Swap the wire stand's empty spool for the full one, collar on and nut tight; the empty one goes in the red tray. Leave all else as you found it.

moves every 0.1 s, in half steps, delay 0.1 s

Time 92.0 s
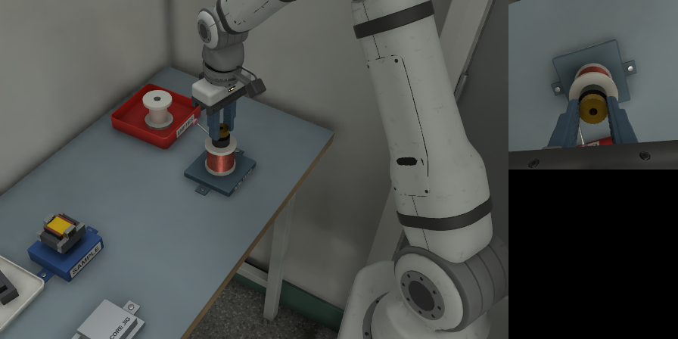C545 R493682455500600500433500426029e535563396

R500500500500500500510
R500500500500500500508
hold
hold
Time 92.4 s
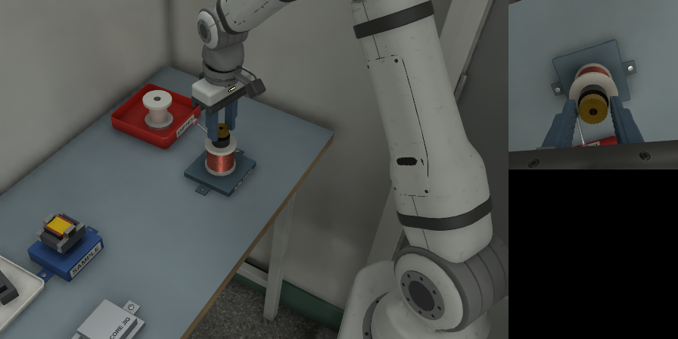C545 R493682455500600500433500426038e535563396

R500498500500488500500
R500498500500448500500
R500500500500408500500
R500500500500390500500
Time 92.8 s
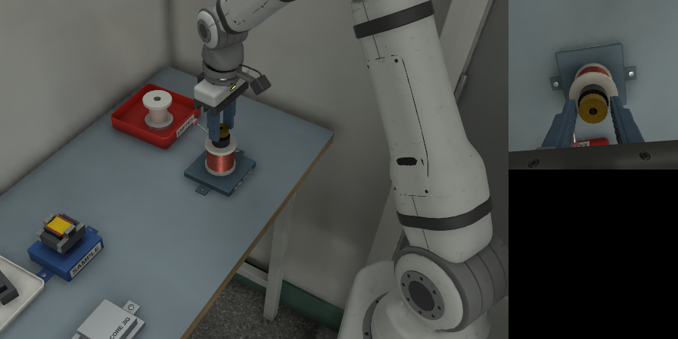C545 R493682455500600500453500412037e535563396

R500500500500386500500
R500500500500384500500
R500500500498384501500
R500500500498386501500
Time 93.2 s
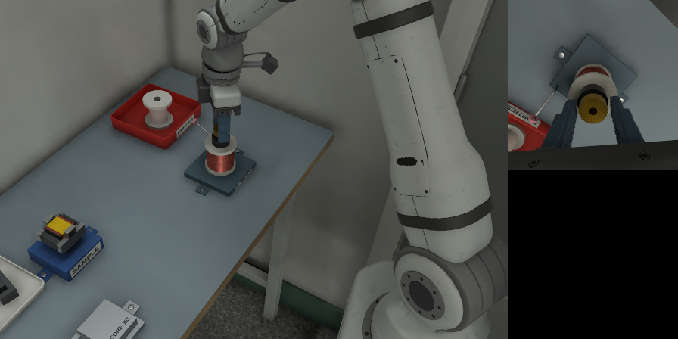C545 R493682455500600500534500406037e535563396

R500500500500386500500
R502500499500384500500
R502498499500384500500
R500498500498386501500
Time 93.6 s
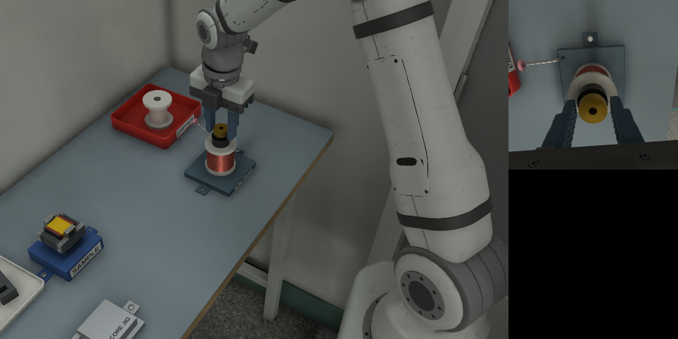C545 R493682454500600500596500471037e535563396

R500500500498386501500
R500500500500384500500
R500500500500384500500
R500498500500384500500
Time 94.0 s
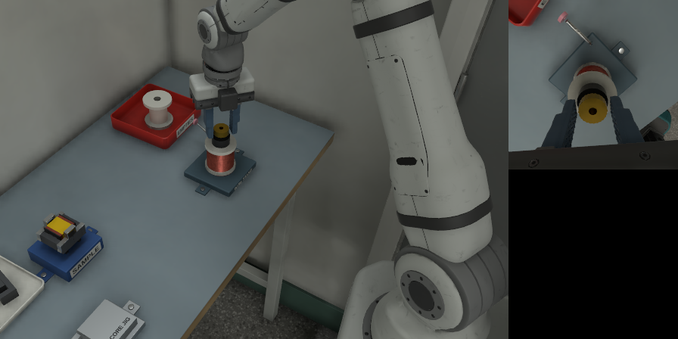C545 R493682455500600500590500543037e535563396

R500500500500386500500
R500500500500386500500
R500500500500384500500
R500500500498384501500
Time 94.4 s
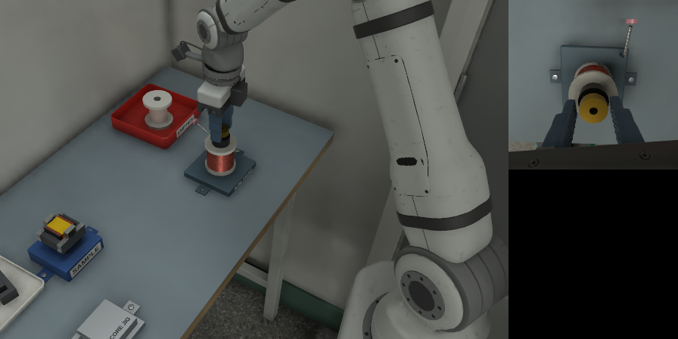C545 R493682455500600500529500596037e535563396

R500500500498384501500
R500500500500386500500
R500500500500386500500
R502498499500384500500
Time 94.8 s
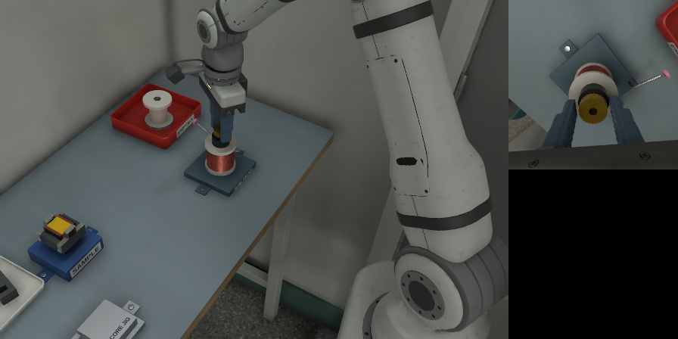C545 R493682455500600500440500580037e535564396

R502498499500384500500
R500500500500384500500
R500500500498386501500
R500500500498386501500
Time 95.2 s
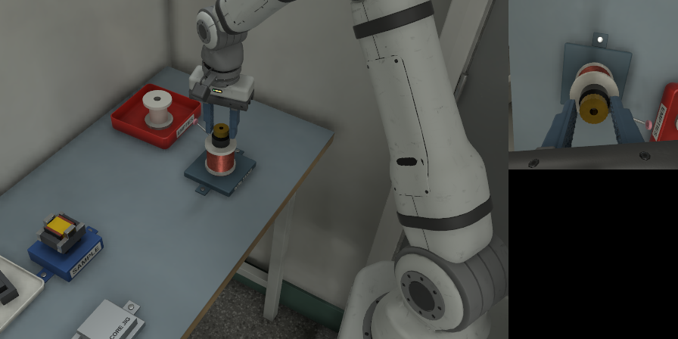C545 R493682454500600500402500519037e535563396

R500500500500396500500
R500500500500436500500
R500500500500476500500
hold
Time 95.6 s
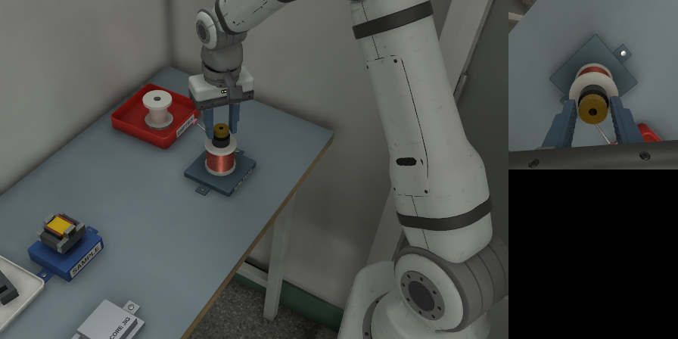C545 R493682454500600500408500461037e535564396

R500498500500500500463
hold
R500500500
hold
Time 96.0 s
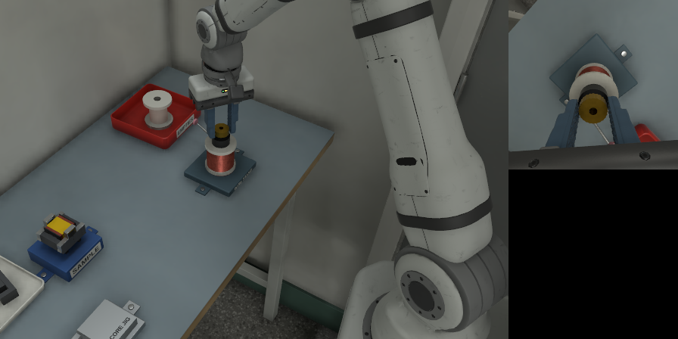C545 R493682455500600500408500460030e535564396

hold
hold
R500500500500510500500
R500500500500550500500
R500500500500592500500
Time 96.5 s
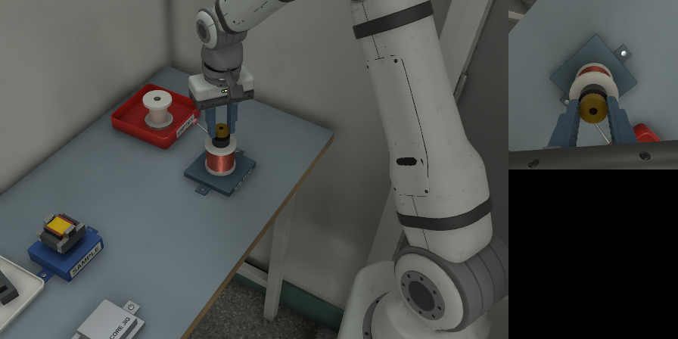C545 R493682455500600500407500463029e535564396

R500500500500612500500
R500500500502616499500
R500500500502616499500
R500500500502616499500
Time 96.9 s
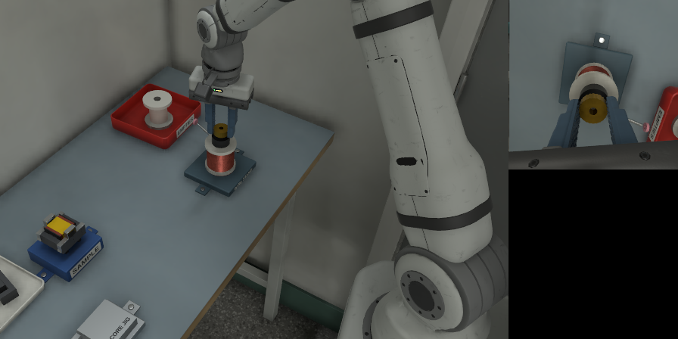C545 R493682455500600500406500535029e535564396

R502500499502614499500
R502500499502614499500
R502500499500616500500
R502500499500616500500
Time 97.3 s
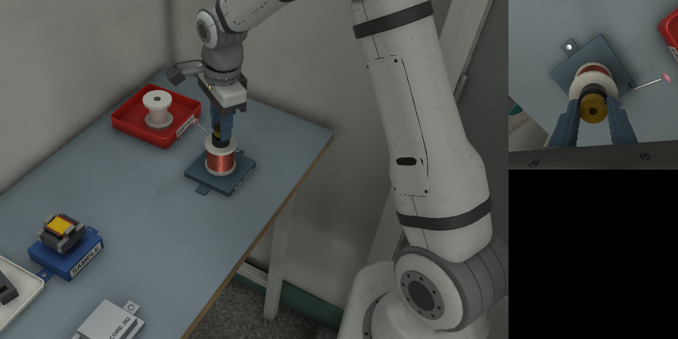C545 R493682455500600500462500593029e535563396

R502500499502616499500
R502500499502616499500
R502500499502614499500
R502500499500614500500
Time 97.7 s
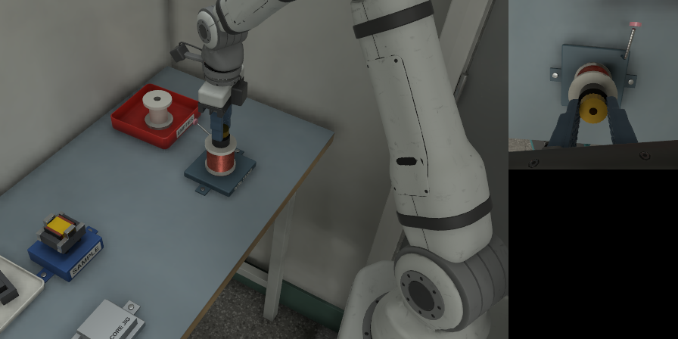C545 R493682455500600500544500590029e535563396

R502500499499616498500
R502500499501616497500
R502500499501616497500
R502500499502616499500
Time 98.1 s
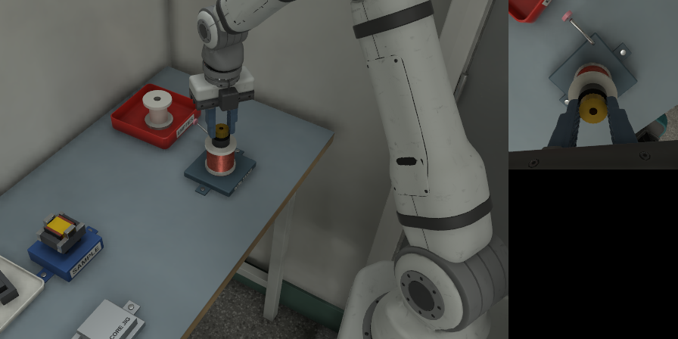C545 R493682455500600500596500528029e535564396

R502500499502616499500
R502500499499614498500
R502500499499614498500
R502500499499616498500
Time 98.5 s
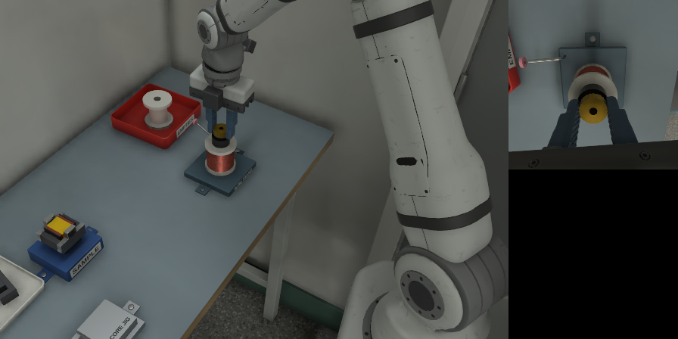C545 R493682455500600500585500447029e535563396

R502500499499616498500
R500500500499614498500
R500500500501614497500
R500500500501616497500
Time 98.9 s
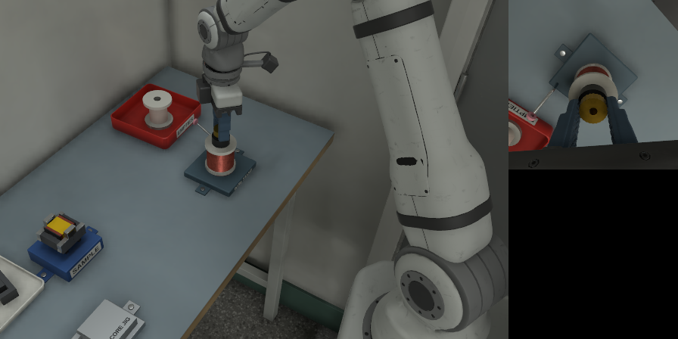C545 R493682455500600500508500400029e535564396

R500500500500616500500
R500500500500606500500
R500500500502564499500
R500500500502524499500
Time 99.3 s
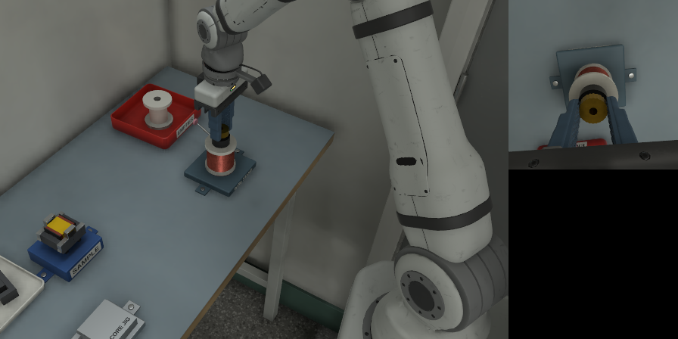C545 R493682455500600500441500419029e535564396

hold
hold
R500500500500500500510
R500500500500500500508
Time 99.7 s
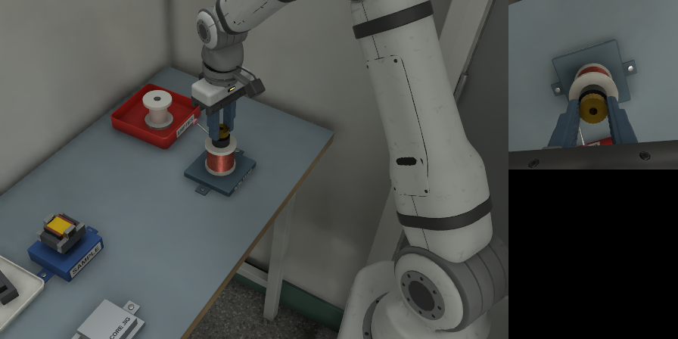C545 R493682455500600500433500426029e535564396

hold
hold
R502500499500488500500
R502500499500448500500
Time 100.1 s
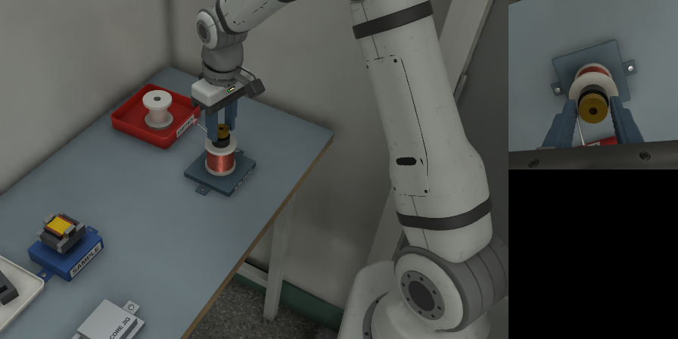C545 R493682455500600500433500425037e535564396

R500500500500408500500
R500500500500390500500
R500500500500386500500
R500498500498384501500
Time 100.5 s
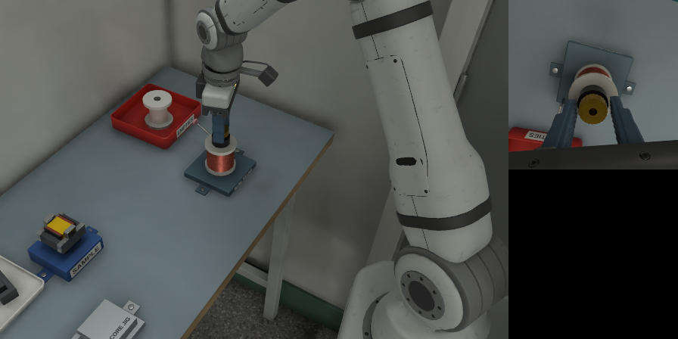C545 R493682454500600500492500400037e535564396

R500498500498384501500
R500500500498384501500
R500500500500384500500
R500500500500386500500
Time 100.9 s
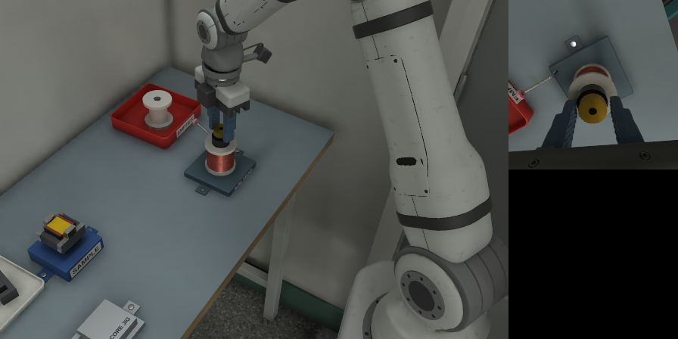C545 R493682455500600500576500435037e535564396

R500500500498386501500
R500500500498384501500
R500500500500384500500
R500498500500386500500
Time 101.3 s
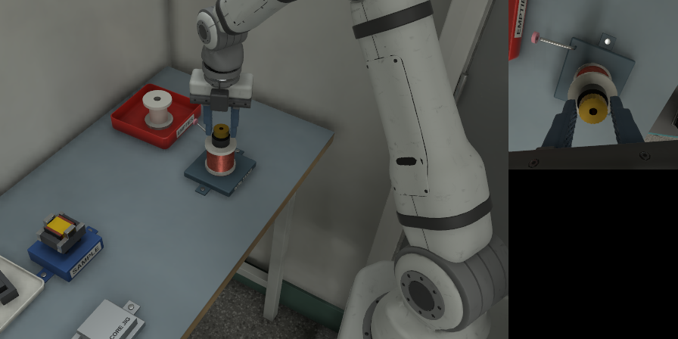C545 R493682455500600500599500513037e535564396

R500498500498386501500
R500500500498384501500
R502500499500384500500
R502500499500384500500
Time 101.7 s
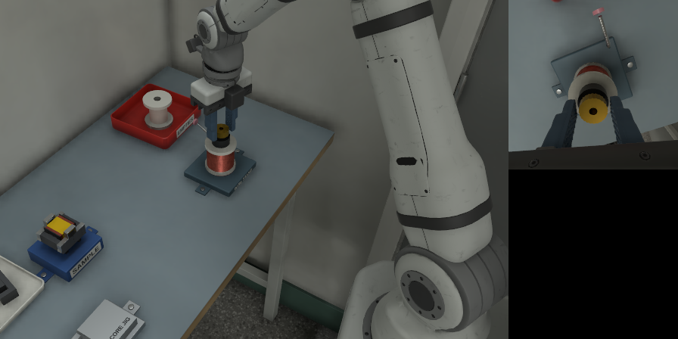C545 R493682454500600500557500582037e535564396

R500500500500386500500
R500500500500386500500
R500500500500384500500
R500498500498384501500
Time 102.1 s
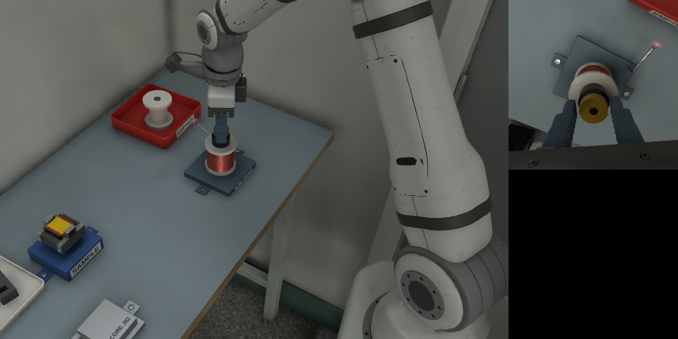C545 R493682454500600500477500597037e535564396

R500498500498386501500
R500500500500386500500
R500500500500384500500
R500500500500384500500
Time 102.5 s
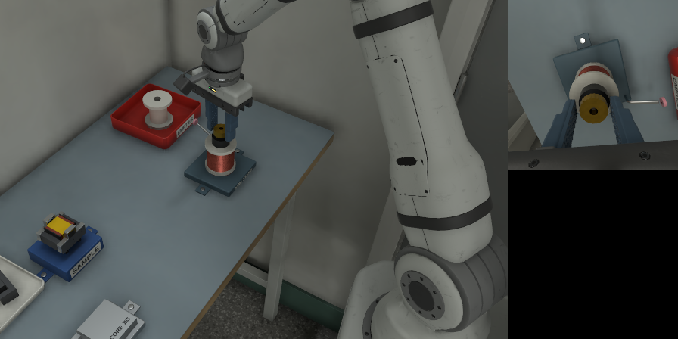C545 R493682454500600500413500549037e535564396

R500500500498384501500
R500500500498386501500
R500500500500396500500
R500500500500436500500
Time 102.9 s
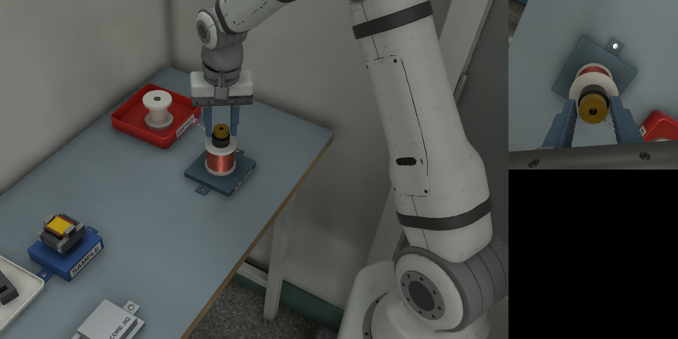C545 R493682455500600500402500479037e535564396

R502498499500476500500
hold
R500500500500500500463
hold
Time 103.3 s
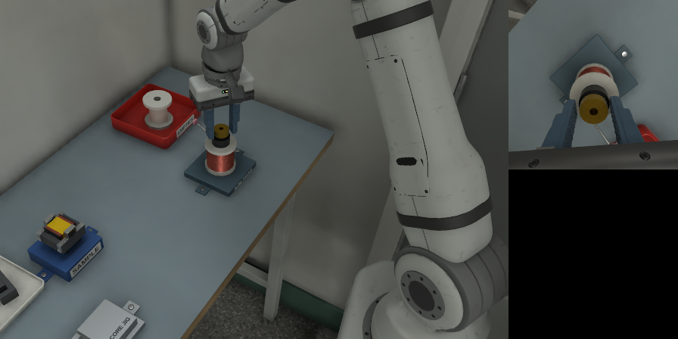C545 R493682454500600500408500460037e535564396

hold
hold
hold
hold
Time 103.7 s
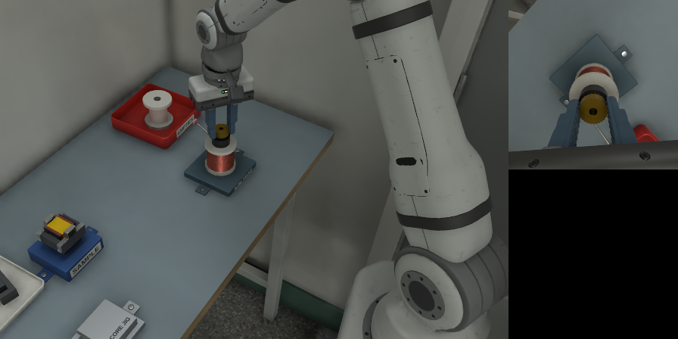C545 R493682455500600500408500460029e535564396

R500500500500510500500
R500500500500552500500
R500500500500592500500
R500500500500612500500
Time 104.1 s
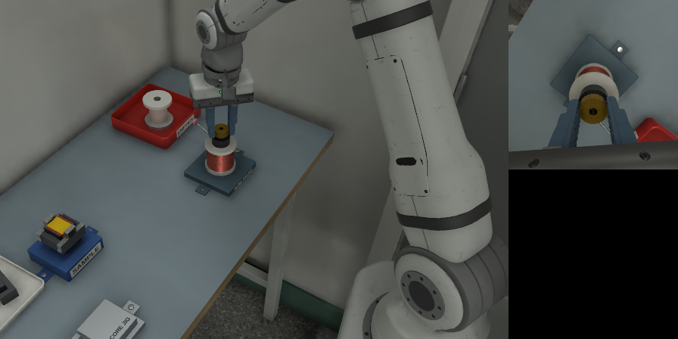C545 R493682455500600500401500484028e535564396

R500500500502614499500
R500500500502616499500
R500500500502616499500
R500500500502616499500
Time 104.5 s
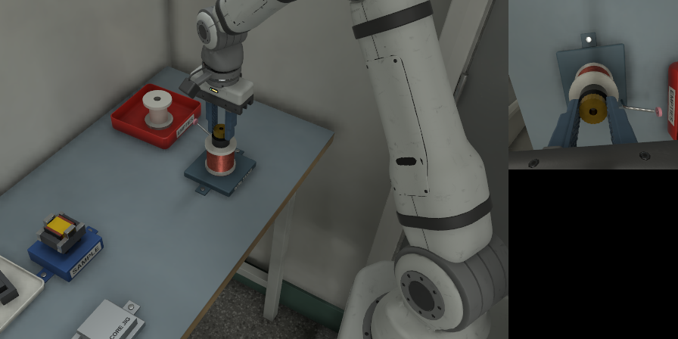C545 R493682455500600500421500562028e535564396

R502500499502614499500
R502500499502614499500
R502500499502616499500
R502500499502616499500
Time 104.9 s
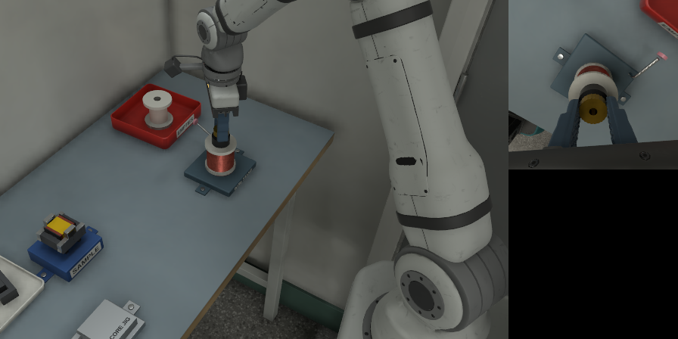C545 R493682455500600500503500600028e535564396

R502500499502616499500
R502500499502616499500
R502500499502616499500
R502500499502614499500
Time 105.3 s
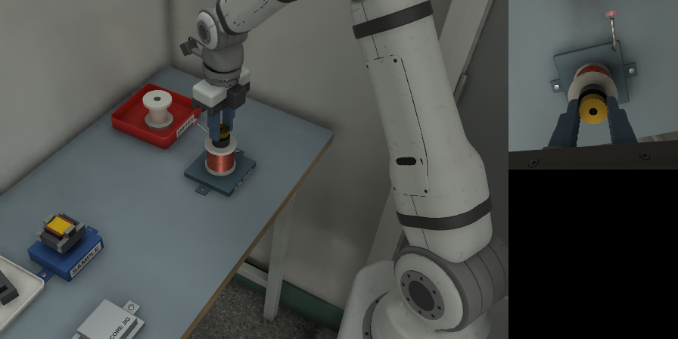C545 R493682455500600500570500572028e535564396

R502500499501614497500
R502500499499616498500
R502500499499616498500
R502500499501616497500
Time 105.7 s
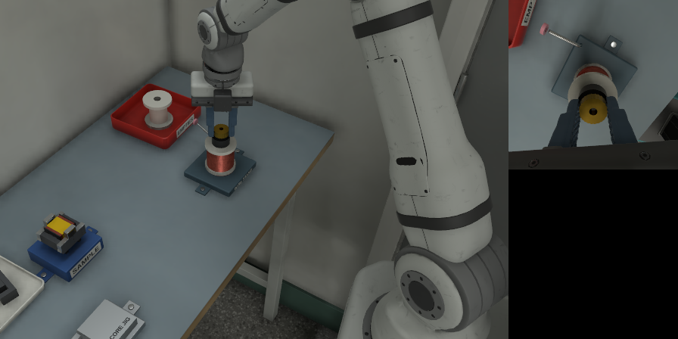C545 R493682455499600500600501497028e535564396

R502500499501616497500
R501500497499614498500
R501500497499614498500
R499500498499616498500
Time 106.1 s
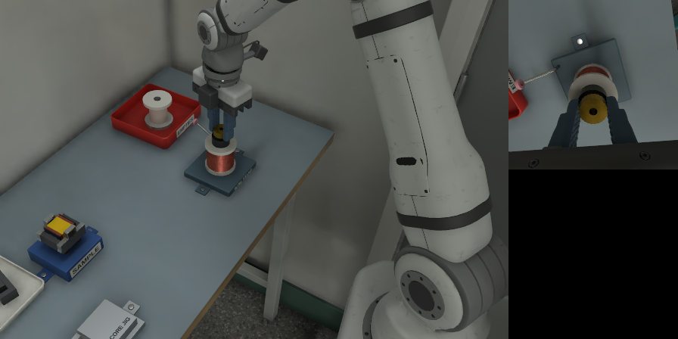C545 R493682455500600500565500424028e535564396

R499500498499616498500
R500500500500616500500
R500500500500616500500
R500500500500614500500
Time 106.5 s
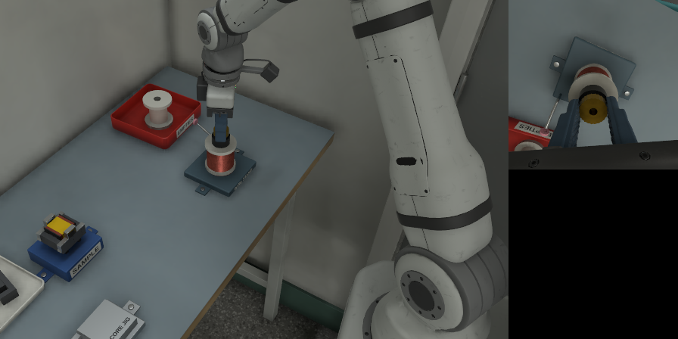C545 R493682455500600500476500403028e535564396

R500500500500604500500
R500500500500564500500
R500500500499524498500
hold
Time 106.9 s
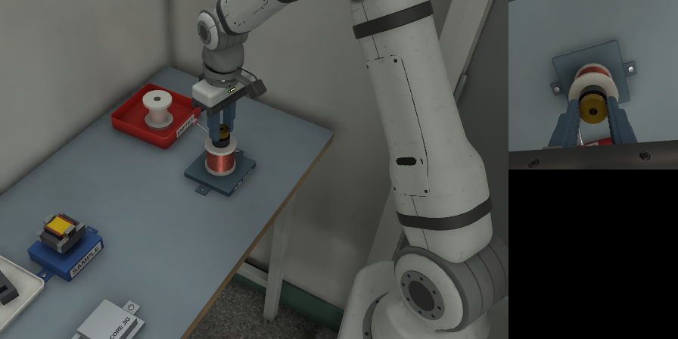C545 R493682455499600500434500425028e535564396

hold
R500500500502500499510
R500500500502500499509
hold
